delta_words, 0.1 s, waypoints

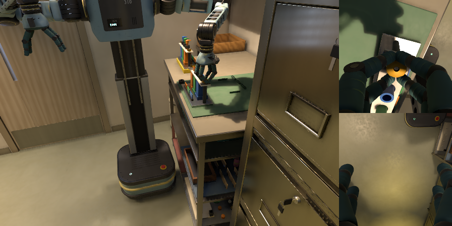R -515 193 857, 0 100 0, 97 0 22, 112, tips 19 -66 131, 19 66 131, -19 66 131, -19 -66 131. L 149 394 934, 0 100 0, -92 0 -39, 0, tips 19 7 129, 19 -7 130, -19 -8 130, -19 9 130. Base. Camera 1402, -3 52 85, 100 6 0

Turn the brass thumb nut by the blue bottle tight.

R away 1 tipaway 0 L right 0 cw 46t500496498i500510495m500510495r500489495 B500500500
